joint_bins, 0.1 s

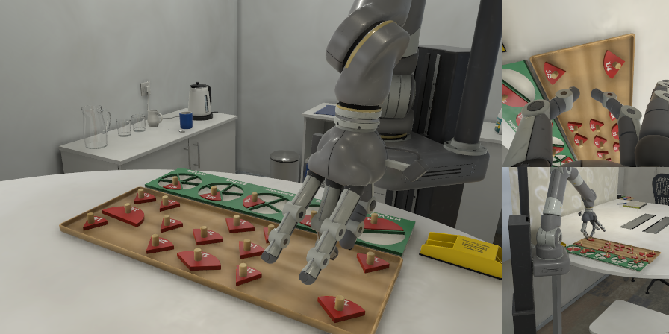R joints -63 22 -13 106 -12 60 3, 384 413 71, 4 1 -100, 86 50 5, 20, tips 0 -22 176, 30 122 159, 0 21 178, -30 124 157. Torso joints 920. Base. Camera 666 904 393, -26 -90 -35, -96 27 1

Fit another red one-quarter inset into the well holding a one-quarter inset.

132 139 134 110 125 135 107 33 128 128 128 128 128 128 128 128 128 128 128 128 128 128 128 128
